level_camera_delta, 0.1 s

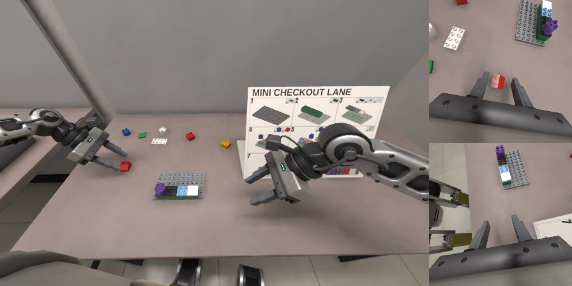R 99 351 172, -59 81 -2, -2 0 100, 48. L -333 411 312, 59 81 0, 0 0 -100, 48. Base. Camera 457, 0 72 70, 100 0 0

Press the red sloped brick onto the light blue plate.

R500500500 L500506500500501500500 B500500500
